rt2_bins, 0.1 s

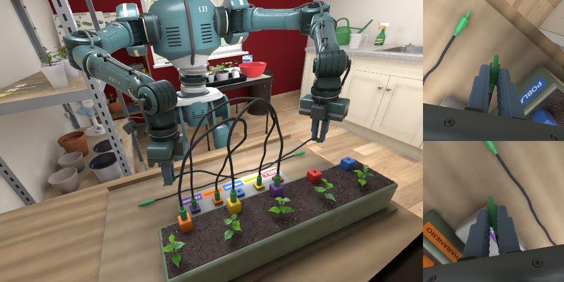R 580 -168 115, 0 -9 -100, -96 29 -3, 11. L 559 282 123, 0 7 -100, 85 52 3, 11. Base. Camera 984 -129 440, -84 17 -51, 24 97 -9

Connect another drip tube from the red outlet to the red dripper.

0 128 139 134 141 122 114 255 133 124 136 116 118 141 255 128 128 128
